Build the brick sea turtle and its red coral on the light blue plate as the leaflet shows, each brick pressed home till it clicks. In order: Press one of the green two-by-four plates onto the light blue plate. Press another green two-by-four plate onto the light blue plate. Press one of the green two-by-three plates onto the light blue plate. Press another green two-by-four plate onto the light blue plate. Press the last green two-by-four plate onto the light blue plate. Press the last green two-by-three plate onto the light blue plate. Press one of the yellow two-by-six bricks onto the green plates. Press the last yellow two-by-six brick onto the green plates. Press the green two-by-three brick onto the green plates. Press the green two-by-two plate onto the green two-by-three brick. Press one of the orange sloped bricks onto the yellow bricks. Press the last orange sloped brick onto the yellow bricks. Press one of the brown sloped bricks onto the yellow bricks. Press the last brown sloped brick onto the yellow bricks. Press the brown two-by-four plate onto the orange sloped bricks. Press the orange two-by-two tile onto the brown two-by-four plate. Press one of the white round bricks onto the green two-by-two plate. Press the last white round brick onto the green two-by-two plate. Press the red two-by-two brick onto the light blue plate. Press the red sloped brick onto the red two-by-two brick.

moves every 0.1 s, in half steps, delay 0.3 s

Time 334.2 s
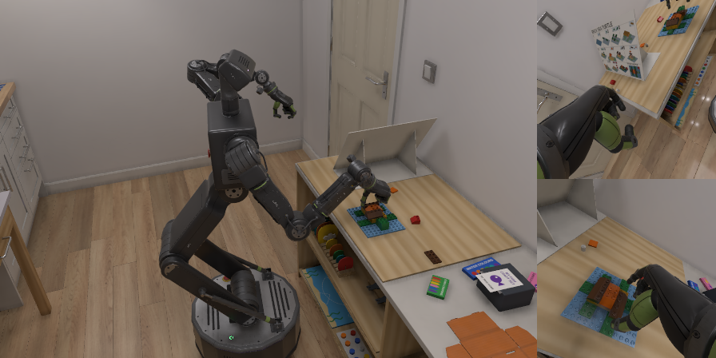C532 R590751608494598521596501526054t515500624i515593625m507544574r491540566l479539560e512748570 L511721741501600501405501530018t517476606i517430608m507456574r490460566l479461559e414660748

R500498500 B500500498
hold
R500500500
hold
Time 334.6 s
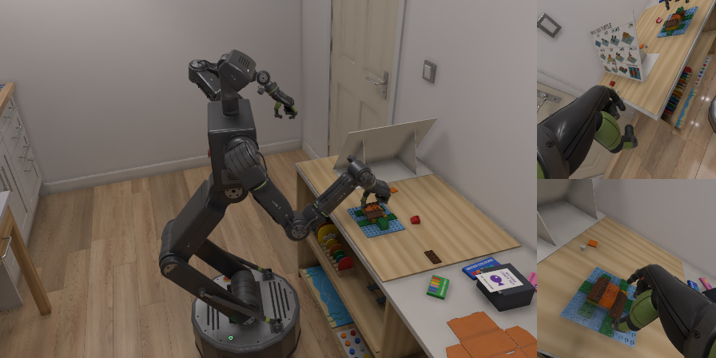C532 R590751607494598520597501526054t515500624i515593625m507544574r491540566l479539560e512748570 L512721741501600501405501531018t517476606i517430608m507456574r490460566l479461559e415660748

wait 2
Lt507496502i499495503m499500503
Lt530481502i499477509m499497521r500503508l500501503
Lt546462493i501450504m497462549r497485541l499499519
Lt542446479i508441491m498409537r493438553l491472542
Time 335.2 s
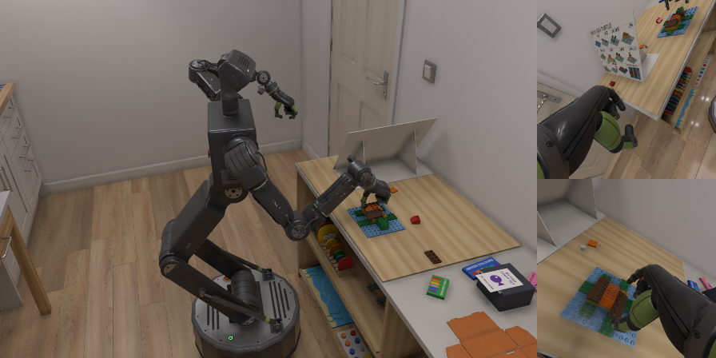C532 R590751608494598520597501526054t515500624i515593625m507544574r491540566l479539560e512748570 L512721741501600501405501531018t518475607i517429609m506456575r490460566l479461559e416660748

Lt517441468i508455484m499399509r493402528l480428532
Lt494453471i508478487m501430483r495409492l481422509
Lt490474481i505491493m501475484l486447488
Lt490490494i503499499m501499498r500485487l499482488
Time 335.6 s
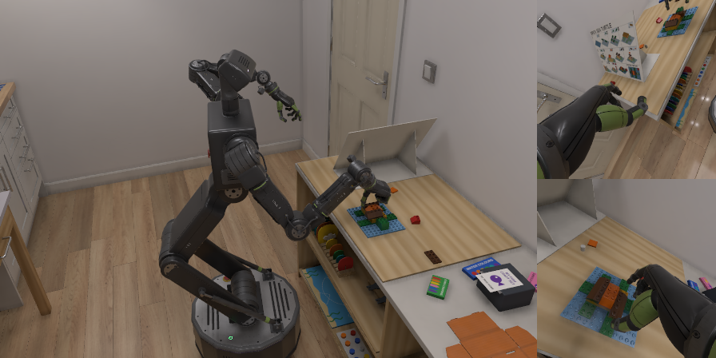C532 R590751608494598520597501526054t515500624i515593625m507544574r491540566l479539560e512748570 L512721741501600501405501531036t571423591i522368607m503377623r484406622l472435603e416660748

Lt494504507i502508508m500536518r500512509l501499499
Lt491513516i503516513m501588506r504565520l506531513
Lt483520518i502526518m501601463r507600489l514571500
Lt478517513m501567442r507586447l516576469
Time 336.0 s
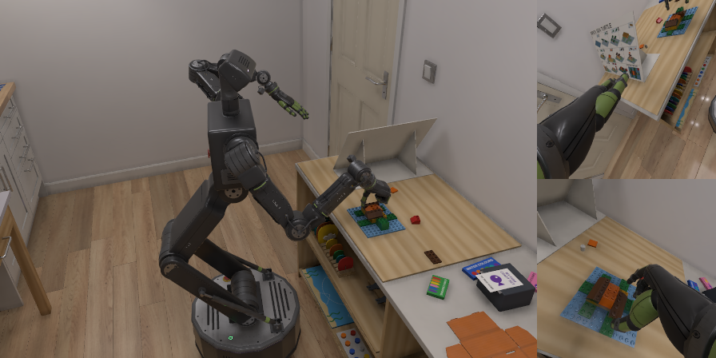C532 R590751608494598520597501526054t515500624i515593625m507544574r491540566l479539560e512748570 L512721741501600501405501531021t558398575i527363603m504361614r483360602l460383591e416660748

Lt482512506m500523454l509548454
Lt490506501i500506503l505514465
Lm500500493l504499485
Lt500502501m500499494r500499496l501498494
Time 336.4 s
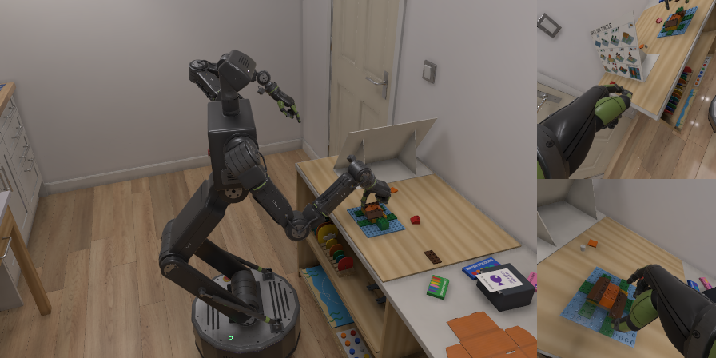C532 R590751608494598520597501526054t515500624i515593625m507544574r491540566l479539560e512748570 L512721741501600501405501531000t536418594i529388620m505460572r490464569l475464571e416660748

L513492475l501499496
L533486442498502499500t500501501
L552486412498504499500t500501500
L564492395496504499500
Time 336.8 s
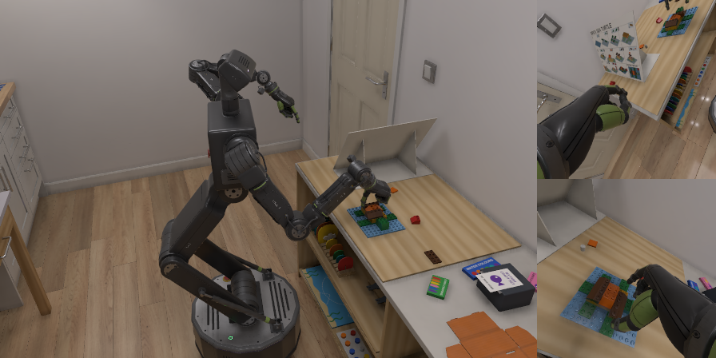C532 R590751608494598520597501526054t515500624i515593625m507544574r491540566l479539560e512748570 L513720739501600501405501531000t533421594i529391622m505459564r491463560l478462555e416660749

L569498386494506498500
L568500384494506498500
L565500387494506498500
L564498389492504497500e658636525
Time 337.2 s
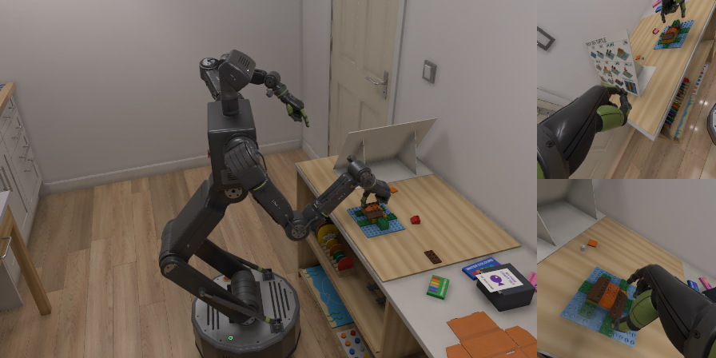C532 R590751607494598520597501526054t515500624i515593625m507544574r491540566l479539560e512748570 L526719718502600498406502534000t533422594i529391622m505459564r491462559l478463554e433663758

L564498389492504497500e670628493
L565498385494506498500e672606467
L566498383494508498500e663580444
L566498383492508497500
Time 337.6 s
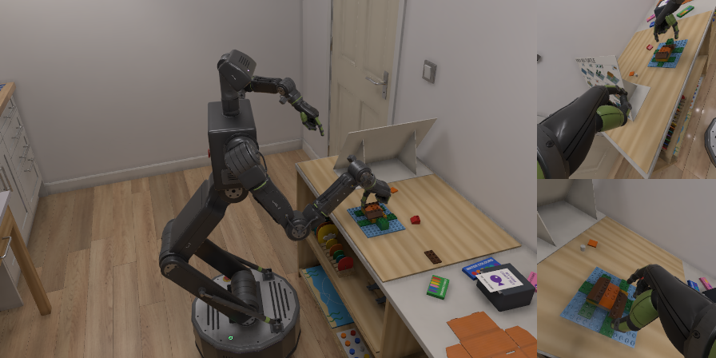C532 R590751608494598520597501526054t515500624i515593625m507544574r491540566l479539560e512748570 L540719695503600493407505537000t533422594i529391622m505459564r491462559l478463554e467689763

L563498384492508497500
L563500384492508497500
L563508384494506498500
L565518387494506498500
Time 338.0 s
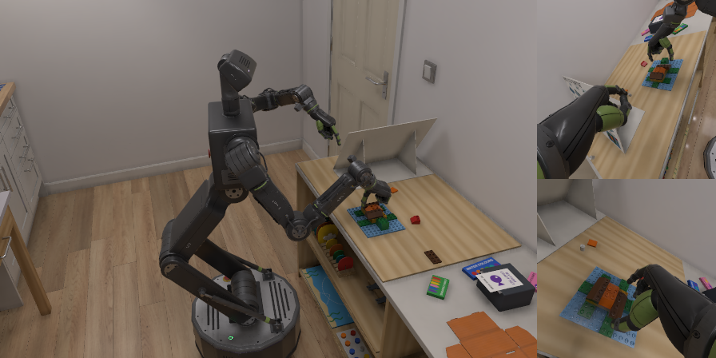C532 R590751607494598520597501526054t515500624i515593625m507544574r491540566l479539560e512748570 L554719670503599488410508542000t533422594i529391622m505459564r491462559l478463554e498703749

L561532390492506497500
L559546398492506497500
L553566408494506498500
L545588420494506498500
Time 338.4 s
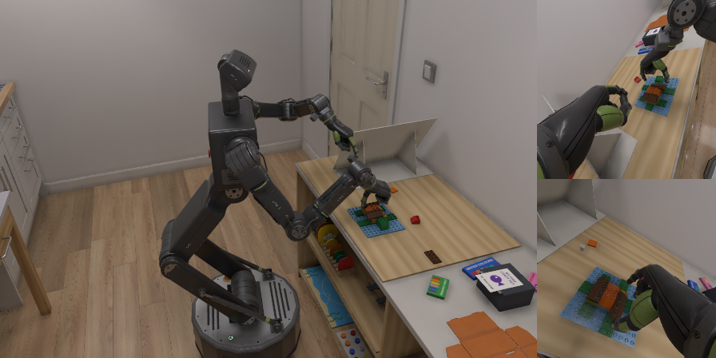C532 R590751607494598520597501526054t515500624i515593625m507544574r491540566l479539560e512748570 L569723646503599484412510546000t533422594i529391622m505459564r491462559l478463554e517709729

L534604440494504498500e499548455
L521610463495504496500e486548472
L510596482497502497500e480542485
L502572494
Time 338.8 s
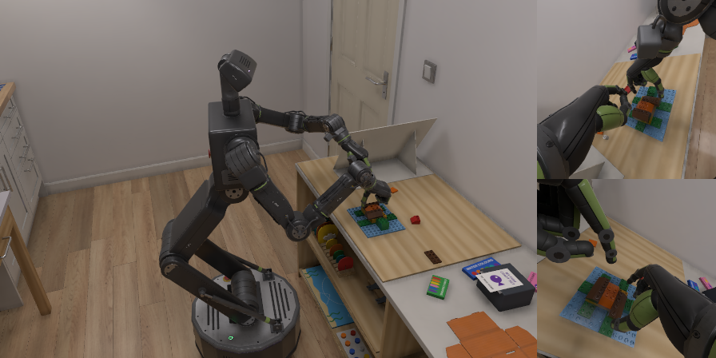C532 R590751607494598521597501526054t515500624i515593625m507544574r491540566l479539560e512748570 L579740628502598480413512549000t533422594i529391622m505459564r491462559l478463554e521718715

L498544499
hold
hold
hold
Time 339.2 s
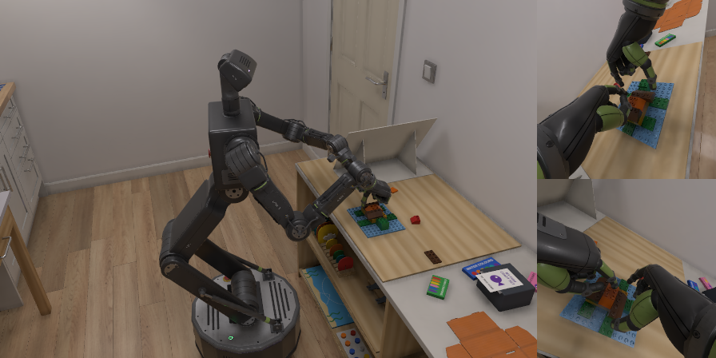C532 R590751607494598521597501526054t515500624i515593625m507544574r491540566l479539560e512748570 L580756625503598479414513549000t533422594i529391622m505459564r491462559l478463554e518725713

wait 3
L497498501
hold
L496496501
hold
hold
R499516497e495504484 L501514496500502500500
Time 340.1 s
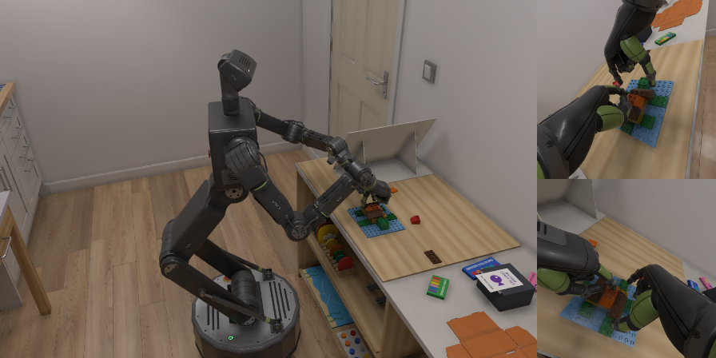C532 R590751607494598521597501526054t515500624i515593625m507544574r491540566l479539560e512748570 L580756626503598479414514549000t533422594i529391622m505459564r491462559l478463554e518725713

R498534495499500497500e486506466 L503528492
R498542493e485504459 L501530492498502499500
R498538495e488500462 L499520496
R496530499 L497512501
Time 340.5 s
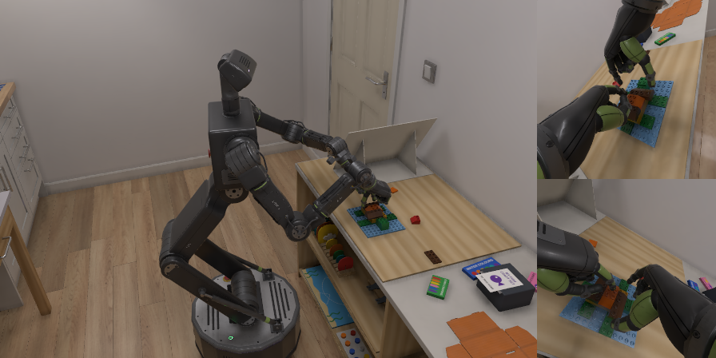C532 R590754607494598520597501526054t515500624i515593625m507544574r491540566l479539560e510749567 L580759625503598479414513550000t533422594i529391622m505459564r491462559l478463554e517726712

R497520501
R497510501
hold
hold
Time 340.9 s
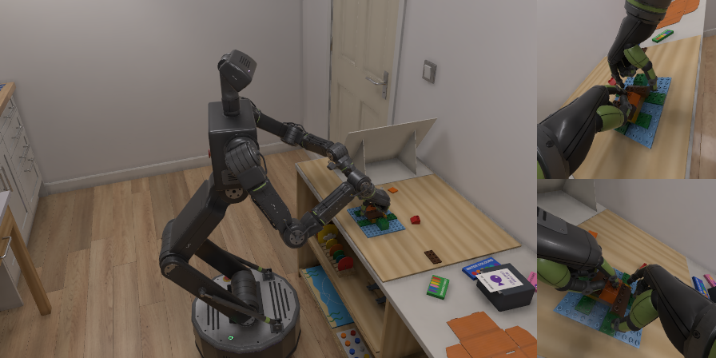C532 R590761606494598520597500526054t515500624i515593625m507544574r491540566l479539560e508749562 L580763624503597478415514550000t533422594i529390622m505459564r491462559l478463554e516727712

hold
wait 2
R497494501 Li500500499
hold
hold
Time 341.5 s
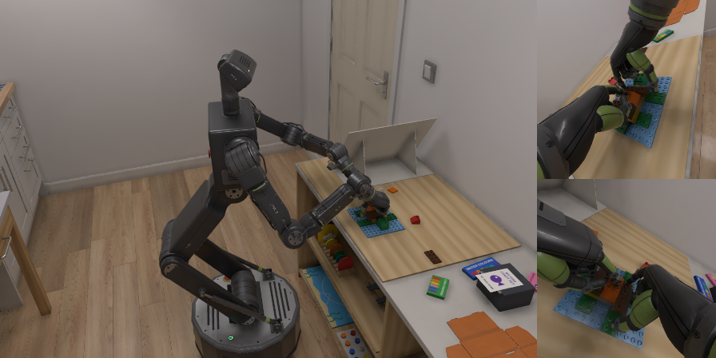C532 R590763606495598520597500526054t515500624i515593625m507544574r491540566l479539560e507749562 L580763624503597478415514550000t533422594i529390622m505459564r491462559l478463554e516727712

hold
L498500499i500500501
L498508499
L498518499i500501501
L497524501i500501500
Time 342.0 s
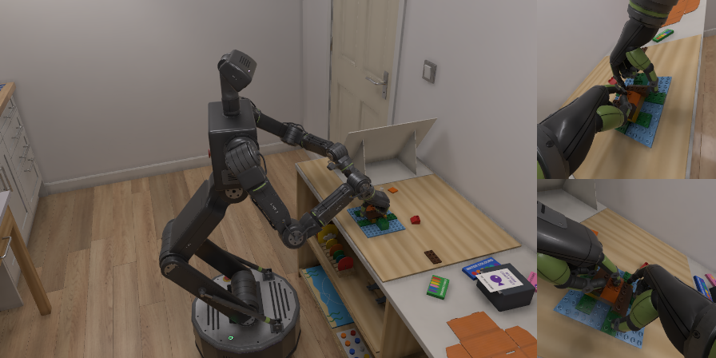C532 R590762606495598520597500526054t515500624i515593625m507544574r491540566l479539560e507749562 L581763624503597478415514550000t533422594i529390621m505459564r491462559l478463554e516727712

R498498499 L497528501
L497532501
L497534501i498503502
L497534501i497507504
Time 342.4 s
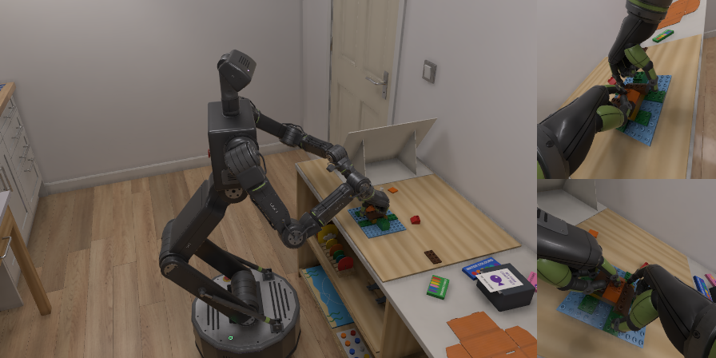C532 R590762606495598520597500526054t515500624i515593625m507544574r491540566l479539560e508749562 L581765624505597476415517550000t533422594i530386619m505459564r491462559l478463554e515729712

L497536501i497509505
L497536501i496511505
Ri501499501 L497538503
Ri502499501 L497540503i496510505
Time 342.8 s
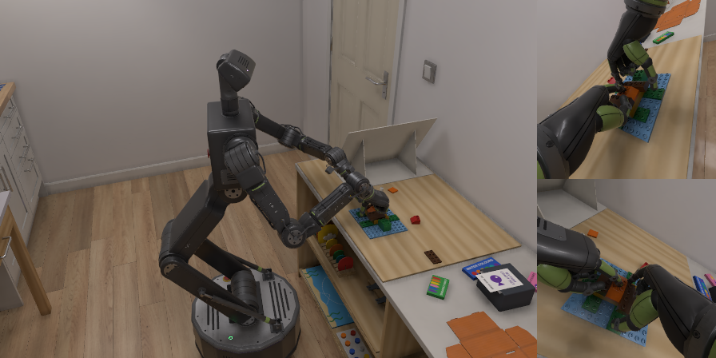C532 R590762606495598520597500526054t515500624i514594625m507544574r491540566l479539560e508749562 L581766624508596474416520550000t533422594i531381617m505459564r491462559l478463554e514730712

Ri502498501 L497540503i495515507
L497538501i494517507
Li494518508
Ri502497500 Li494519508
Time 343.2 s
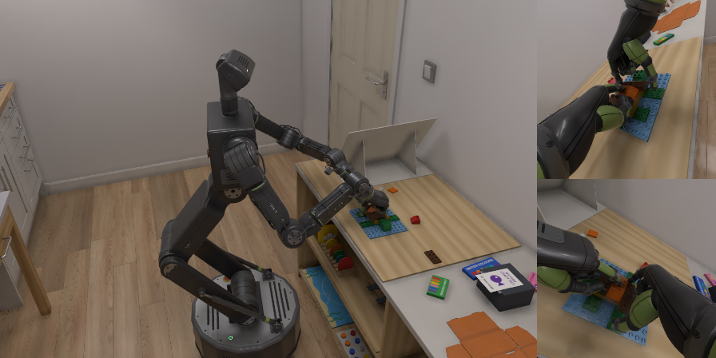C532 R589762606495598520597500525055t515500624i514595625m507544574r491540566l479539560e508749562 L581767624509596473416522550000t533422594i532380617m505459564r491462559l478463554e513731712

Li494521508
Ri502496500 L497534501514500515500
Ri502496501 L500520500516502516500i493523508
L505506498517504519500i493524508
R503500499i502496501 L507494498519506519500
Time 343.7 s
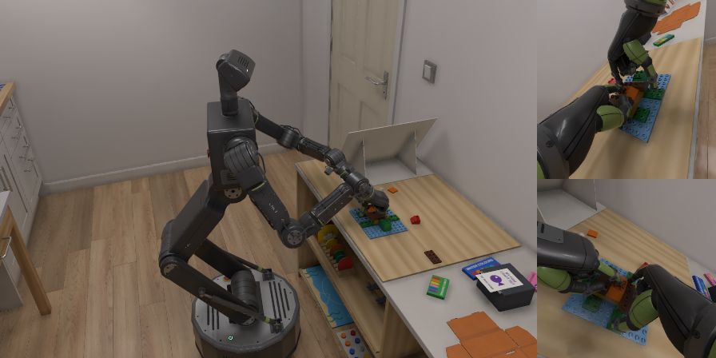C532 R590762606495598520597500525054t515500624i515594625m507544574r491540566l479539560e508749562 L581767624509596472416523550000t533422594i531382618m505459564r491462559l478463554e513731712

R503500497 L508488501521510518500i495523506
R504500495 L508484503523516519500
R506498494 L509484505525520519500
R506496494i499502500 L506488506524522517500i498515502
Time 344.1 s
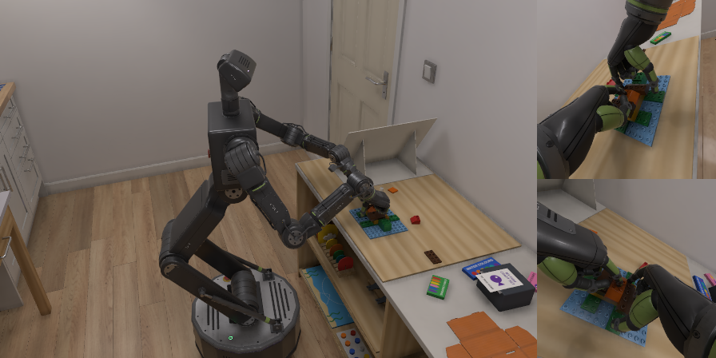C532 R590762606495598520597500526053t515500624i516591626m507544574r491540566l479539560e508749561 L583763623502598480418513555000t533422594i527393622m505459564r491462559l478463554e519726709

R504496495 L506490508522520516500i499513502
Ri498503499 L504494508519518513500i500509501
L502496505516514510500i500506501
L499500504508508507500i501502500
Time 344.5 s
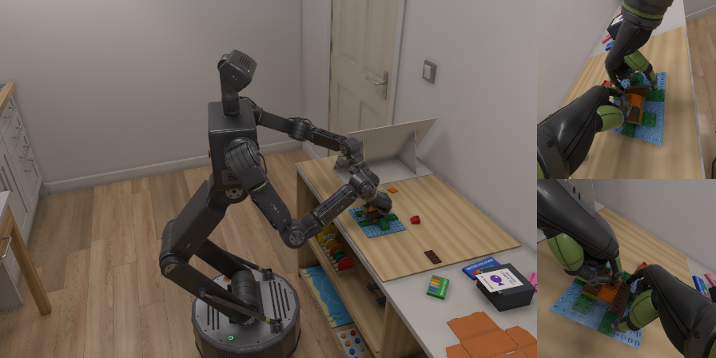C532 R592762604494598520597500526053t515500624i516592626m507544574r491540566l479539560e509749561 L585759624490599495426496568000t533422594i525404625m505459564r491462559l478463554e526717704

Li501499500
Li502497500
Li502496499
Li503494499
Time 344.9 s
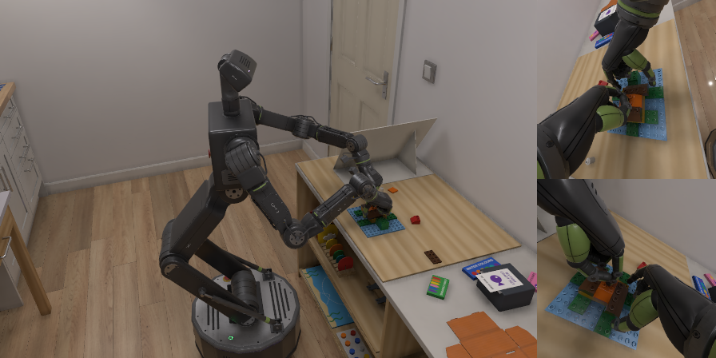C532 R592762604495598520597500526054t515500624i515594625m507544574r491540566l479539560e509749561 L586758625486599501431489572000t533422594i525406625m505459564r491462559l478463554e528714701

Li503493498
Li502493499
Li502493498
Li501494498
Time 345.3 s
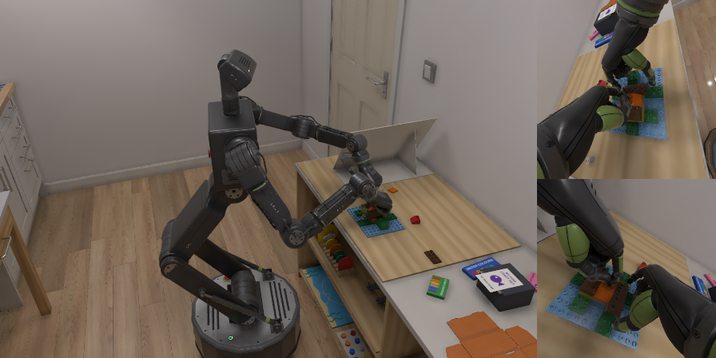C532 R592762604495598520597500526054t515500624i515594625m507544574r491540566l479539560e509749561 L586758625486599502431489572000t533422594i528402624m505459564r491462559l478463554e528714701

L497500501502500501500i501492498
Li501490497
Li500491497
L498498499i500493497
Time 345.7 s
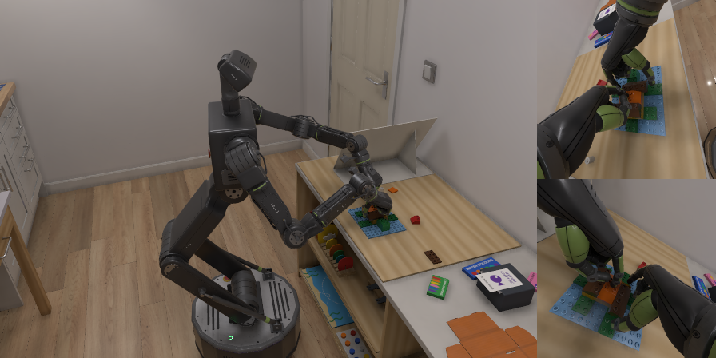C532 R592762604495598520597500526054t515500624i515594625m507544574r491540566l479539560e509749561 L586759625485599502431488572000t533422594i529395623m505459564r491462559l478463554e528714701

Li500495498
hold
Li500498499
hold
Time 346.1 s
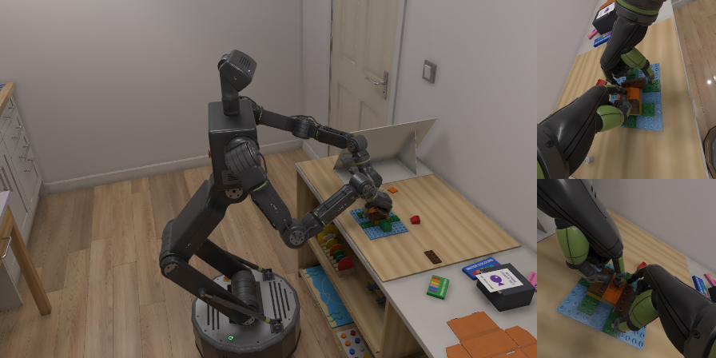C532 R592762604495598520597500526054t515500624i515594625m507544574r491540566l479539560e509749561 L586759625485599503431488572000t533422594i530386620m505459564r491462559l478463554e529714700

R497498501t500507500i500493500 L497498501i499500500
R495500502 L495498502i499501500
R492500504i500493500 Li499504501
Rt500506500i500498500 L495498502i500505502
Rt500506500
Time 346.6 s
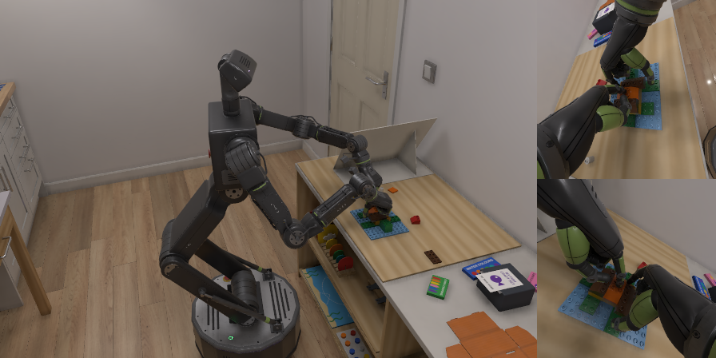C532 R592762604495598520597500526047t515505624i515589625m507544574r491540566l479539560e508749561 L585759625485599503431488572000t533422594i529385619m505459564r491462559l478463554e528714701

hold
Rt500505500 Li500503501
Rt501510500i501488500m500500499l500500499
Rt502525497i503472497m500500497r500500497l500500498 Li500503501
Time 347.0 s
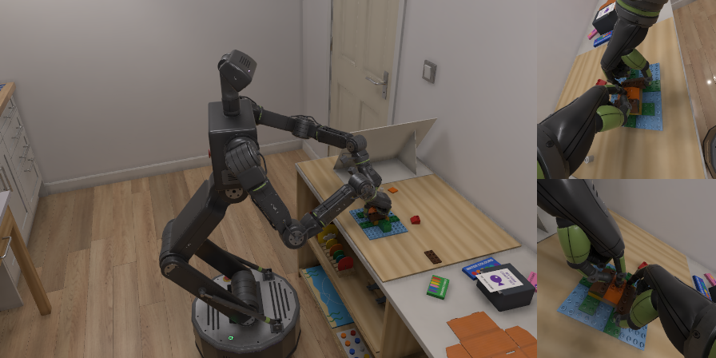C532 R591762605495598520597500526040t515511624i515587625m507544574r491540566l479539560e508749561 L585759625485599502431488572000t533422594i529389621m505459564r491462559l478463554e528714701

Rt503539491i504459491l501500497 Li500503501
Rt503540489i504460490m500500497 L497500501i499503501
Rt503542488i504460489m500500497r500500497l501501497 L497506501i499503501
Rm500500497 L497514501
Rm500500497r499500497l500500498 L497520503i499503502
Rt504540489m500500497r499500497l500500498 L497528503
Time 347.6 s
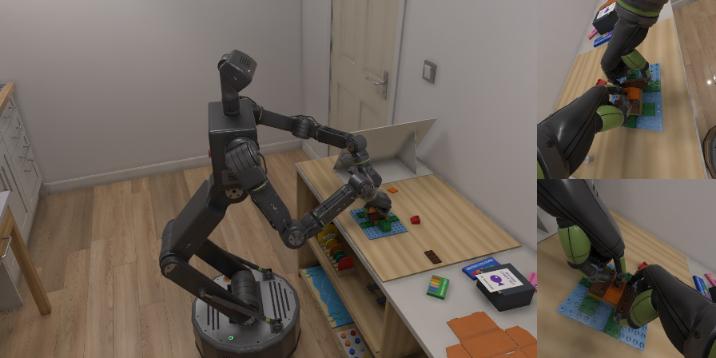C532 R591762605494598520597500526037t515512624i514584625m507544571r491540563l479539557e508749561 L585759625485599502431488572000t533422594i529389621m505459564r491462559l478463554e528714701

L497534503i499503501
Rm500500497r500501497l500501498 L497538503i499503501
L495540502
L495540502i498503501
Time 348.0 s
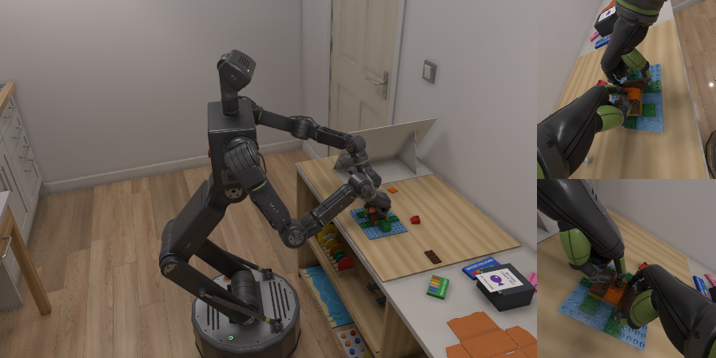C532 R591762605495598520597500526037t514513624i513584625m507544567r490540559l479540554e508749561 L585760625488599499431492572000t533422594i529389621m505459564r491462559l478463554e527716702

Rm500501498r500501499l500501499
Li497504502
hold
Rr500501499l500501499 Li496504502
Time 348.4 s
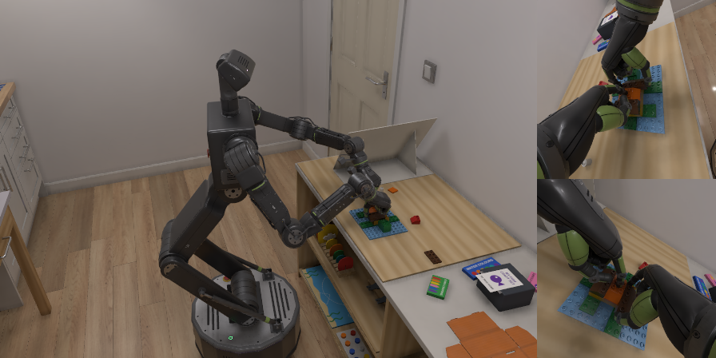C532 R591762605495598520597500526037t514513624i513584625m507544564r490541557l479541552e508749561 L586761625490599496431496572000t533422594i530390621m505459564r491462559l478463554e526717702

hold
R501498498 Li496503501
R501496498499500504500
R503494499
R503492499501502504500
R502490501501502504500 Li496503502
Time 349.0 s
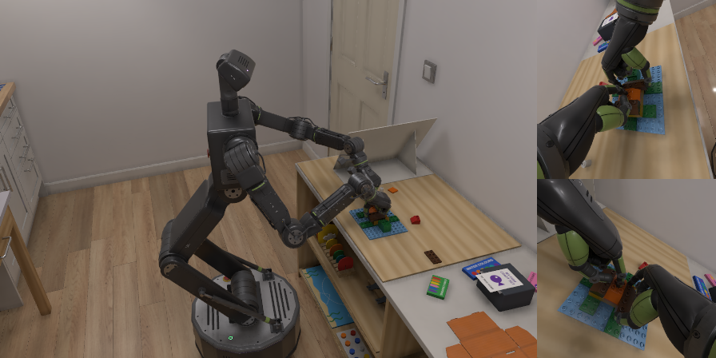C532 R591762605494598520596500526037t514513624i513584625m507545563r490542556l478542551e509748561 L586761625490599496431496572000t533422594i530390621m505459564r491462559l478463554e526717702

R502488501500500506500
R502486501498500506500
R502486501499500504500 Li495504502
R501484503501500504500
